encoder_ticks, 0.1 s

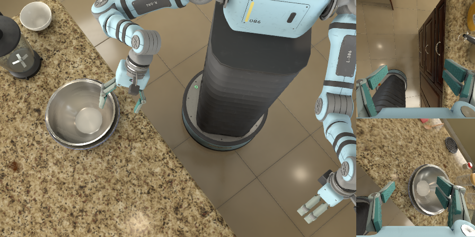R joints 17 65 140 -133 110 27, 371 -404 221, 53 -33 -78, 3 -91 41, 94. L joints 59 0 73 0 -115 -136, 567 212 180, 28 0 -96, 67 -71 20, 120. Torso joints 437. Camera 657 -187 1166, -27 -4 -96, -14 99 0
2245,2790,3645,530,3304,2351,94,2718,2047,2874,2047,738,505,120,437

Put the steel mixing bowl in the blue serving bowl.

2256,2785,3651,526,3310,2353,98,2717,2047,2875,2047,737,505,120,437
